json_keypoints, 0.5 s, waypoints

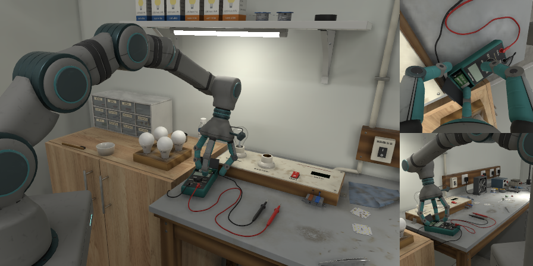R 518 387 45, -25 -16 -96, -97 6 24, 77, tips 0 -48 179, 42 24 179, -41 26 179. Camera 247 -525 498, 24 92 -32, 97 -24 2
{"arm": {"points": [547.1, 406.6, 159.2, 564.4, 384.1, 33.0, 470.8, 389.6, 56.1], "thumb": [0.0, -47.9, 178.6], "index": [41.5, 24.1, 178.8], "middle": [-41.1, 25.6, 179.1]}}

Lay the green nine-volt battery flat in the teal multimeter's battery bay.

{"arm": {"points": [548.4, 404.9, 161.2, 565.6, 382.2, 35.1, 472.3, 388.0, 58.1], "thumb": [0.0, -47.8, 178.6], "index": [41.7, 24.1, 178.7], "middle": [-41.8, 22.8, 178.3]}}
